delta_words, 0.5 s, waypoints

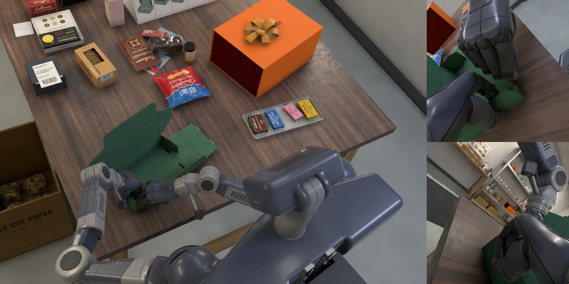R -75 1445 737, -45 89 6, -87 -43 -22, 0, tips 17 40 106, 20 48 107, 6 44 68, -10 40 60, -21 40 54. L -131 1471 773, -8 100 -4, -80 -8 -60, 4, tips 16 -30 125, 22 -49 123, 7 -47 125, -11 -44 56, -22 -42 51. Base. Camera 1496, 8 82 57, 100 -10 0

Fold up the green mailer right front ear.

R left 1 down 5 away 10 cw 1 tipright 1t504521486i504483485m500501496r500501498l500501498 L right 2 down 14 near 4 tipright 1 close 4t501476492i500503499m498508496r500500501l500500500 B500500500
